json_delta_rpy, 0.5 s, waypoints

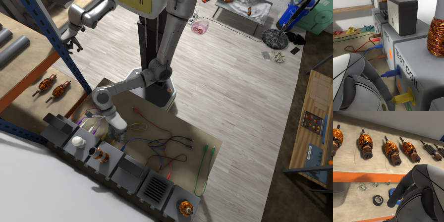R 326 -330 847, 12 17 -98, 82 -57 0, 13, tips 16 30 122, 18 72 124, 7 47 80, -11 44 71. L 656 221 871, 49 1 -87, 4 -100 1, 0, tips 18 -43 122, 20 -59 123, 7 -48 71, -11 -45 63. Base. Camera 739 484 1720, -38 -13 -92, -49 87 8

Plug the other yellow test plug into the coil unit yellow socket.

{"right": {"position": {"x": 0.0, "y": 0.1, "z": -0.1}, "rotation": {"roll": -0.1, "pitch": 0.0, "yaw": 0.0}, "thumb": {"thumb_x": 0.2, "thumb_y": -0.6, "thumb_z": 0.0}, "index": {"index_x": 0.0, "index_y": -0.2, "index_z": 0.0}, "middle": {"middle_x": 0.2, "middle_y": 0.2, "middle_z": -0.6}, "ring": {"ring_x": 0.0, "ring_y": 0.1, "ring_z": -0.8}}, "left": {"position": {"x": 12.3, "y": -0.8, "z": 0.0}, "rotation": {"roll": -0.1, "pitch": 0.0, "yaw": -0.1}, "thumb": {"thumb_x": 2.0, "thumb_y": -22.6, "thumb_z": -11.4}, "index": {"index_x": 4.1, "index_y": 20.3, "index_z": -12.3}, "middle": {"middle_x": 0.0, "middle_y": -0.1, "middle_z": 0.3}, "ring": {"ring_x": 0.0, "ring_y": 0.1, "ring_z": -0.1}}, "base": {"forward": -0.2, "left": 0.0, "turn_left": 0.0}}
